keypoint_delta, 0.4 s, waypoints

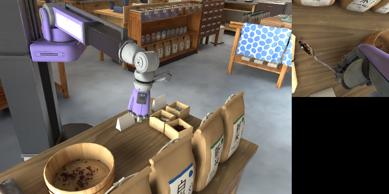R -3 484 752, -11 81 57, -6 57 -82, 0, tips 15 42 122, 24 54 121, 6 53 123, -8 29 64, -17 31 57. Camera 1300, 1 47 88, 100 -3 0

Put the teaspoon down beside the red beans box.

R472559441480473524491479529t501516492i498492497m499492496r500500499l501500501
